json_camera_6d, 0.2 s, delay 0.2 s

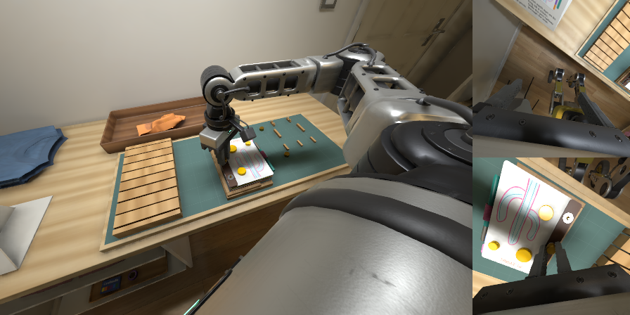R -37 2 463, 0 68 73, -49 64 -59, 17. L -357 77 11, 0 67 74, 75 -49 44, 110. Base. Head -41 48. Camera 424, 0 -68 -74
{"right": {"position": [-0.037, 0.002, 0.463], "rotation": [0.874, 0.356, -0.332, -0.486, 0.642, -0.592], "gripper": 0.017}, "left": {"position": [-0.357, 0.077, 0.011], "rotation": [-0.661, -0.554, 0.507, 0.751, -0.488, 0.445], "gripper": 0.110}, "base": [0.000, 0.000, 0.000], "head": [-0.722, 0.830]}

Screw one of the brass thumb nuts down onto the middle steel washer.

{"right": {"position": [-0.037, 0.002, 0.463], "rotation": [0.140, 0.728, -0.672, -0.990, 0.101, -0.096], "gripper": 0.000}, "left": {"position": [-0.357, 0.077, 0.011], "rotation": [-0.660, -0.554, 0.507, 0.751, -0.488, 0.445], "gripper": 0.110}, "base": [0.000, 0.000, 0.000], "head": [-0.722, 0.829]}
